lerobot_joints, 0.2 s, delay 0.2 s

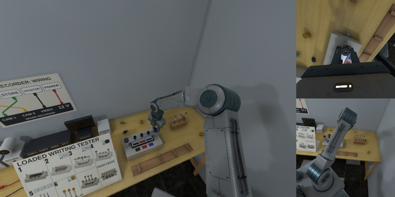R joints -12 50 35 95 -38 47 -97, 503 327 880, 1 0 -100, -33 -95 -1, 28. Torso joints 549. Base. Camera 3 182 1571, 72 29 -63, 38 -93 0
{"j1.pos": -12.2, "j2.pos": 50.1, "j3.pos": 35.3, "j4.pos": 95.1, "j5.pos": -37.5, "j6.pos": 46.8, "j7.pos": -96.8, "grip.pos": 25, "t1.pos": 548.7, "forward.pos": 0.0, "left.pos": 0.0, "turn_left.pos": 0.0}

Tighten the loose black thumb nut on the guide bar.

{"j1.pos": -20.2, "j2.pos": 47.2, "j3.pos": 23.7, "j4.pos": 95.3, "j5.pos": -26.2, "j6.pos": 43.0, "j7.pos": -55.4, "grip.pos": 0, "t1.pos": 548.4, "forward.pos": 0.0, "left.pos": 0.0, "turn_left.pos": 0.0}
